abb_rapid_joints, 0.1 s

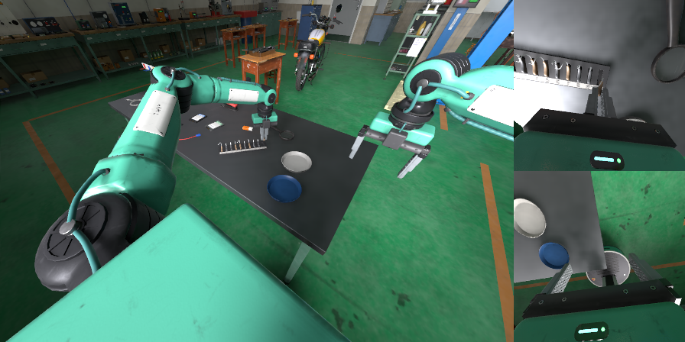R joints 106 16 -92 89 -75 93 -107, 578 11 252, 0 0 -100, 0 -100 0, 110. L joints 102 48 -122 66 107 -72 63, 701 473 64, 0 0 -100, 76 -64 0, 7. Torso joints 576. Camera 119 52 568, 54 43 -72, 62 -78 0
T_ROB_R: MoveAbsJ [105.7,15.7,-92.0,88.6,-75.1,92.6,-107.0], vmax, fine, tool0;
T_ROB_R: g_MoveTo 110.0;
T_ROB_L: MoveAbsJ [101.7,47.8,-121.8,66.2,107.0,-72.3,63.5], vmax, fine, tool0;
T_ROB_L: g_MoveTo 7.1;
Set_torso [576.1];

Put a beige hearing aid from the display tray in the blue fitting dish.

T_ROB_R: MoveAbsJ [105.6,15.7,-92.0,88.7,-75.2,92.5,-106.9], vmax, fine, tool0;
T_ROB_L: MoveAbsJ [106.0,49.6,-123.6,75.3,105.9,-72.6,70.1], vmax, fine, tool0;
T_ROB_L: g_MoveTo 4.4;
Set_torso [577.4];
